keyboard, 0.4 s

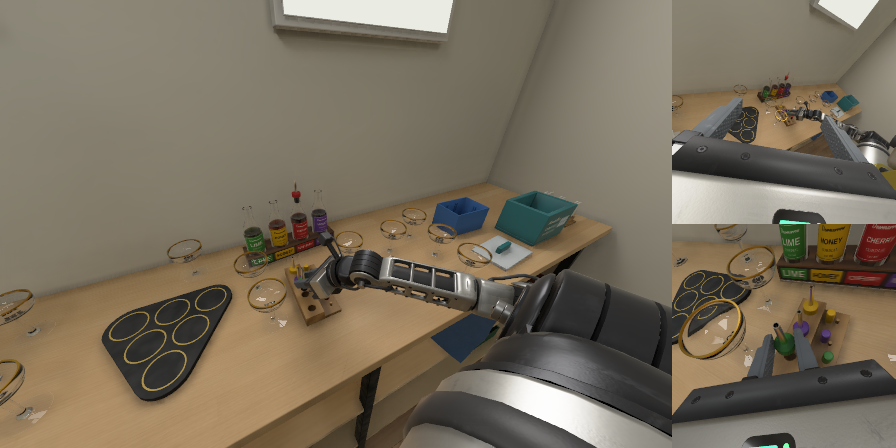R -85 439 423, -70 58 41, 51 0 86, 27. L -379 -42 -21, 24 33 91, 97 -19 -18, 110. Base. Head -42 32. Camera 526, 0 53 85, 100 0 0

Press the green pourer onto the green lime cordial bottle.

R> a27 r74 w20 x27
